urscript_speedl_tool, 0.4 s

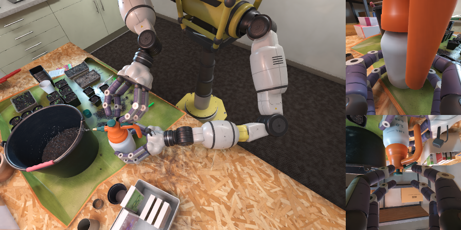R -258 605 430, -42 54 -73, 86 -3 -51, 51, tips 29 -38 235, 29 38 233, -29 38 234, -29 -38 235. L -308 834 400, -98 18 -2, -2 0 100, 100, tips 30 64 234, 29 -61 234, -29 -64 234, -29 66 234. Camera 896, -4 82 57, 100 5 0

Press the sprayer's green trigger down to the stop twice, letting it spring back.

speedl(in_tool([-0.020, 0.001, -0.011, 0.00, 0.00, 0.00]), a=5) # right
rq_move(188) # right
set_thumb([0.000, 0.000, 0.000]) # right
set_index([0.000, 0.002, 0.002]) # right
set_middle([0.000, 0.000, 0.000]) # right
set_ring([0.000, 0.000, 0.000]) # right
speedl(in_tool([0.000, 0.000, 0.000, 0.00, 0.00, 0.00]), a=5) # left
rq_move(148) # left
set_thumb([0.000, 0.000, 0.000]) # left
set_index([0.000, 0.000, 0.000]) # left
set_middle([0.000, 0.000, 0.000]) # left
set_ring([0.000, 0.000, 0.000]) # left
